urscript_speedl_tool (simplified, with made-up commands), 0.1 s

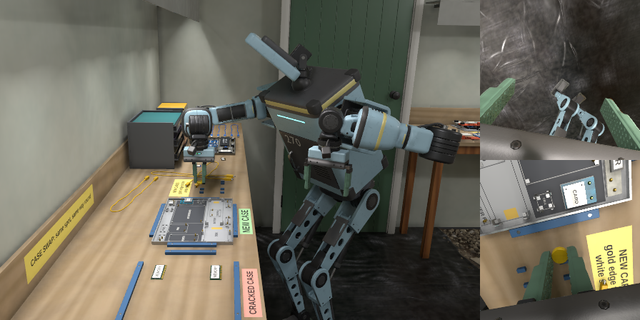R -143 520 1508, 0 100 0, -100 0 -1, 20. L 266 439 1207, 0 100 0, -86 0 51, 110. Base. Camera 591, 0 28 96, 100 -1 0

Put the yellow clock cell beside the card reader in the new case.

right: speedl(in_tool([0.178, -0.029, 0.016, 0.00, 0.00, 0.00]), a=5)
right: rq_move(217)
left: speedl(in_tool([0.000, 0.000, 0.000, 0.00, 0.00, 0.00]), a=5)
left: rq_move(0)
set_base([0.000, 0.000, 0.00])
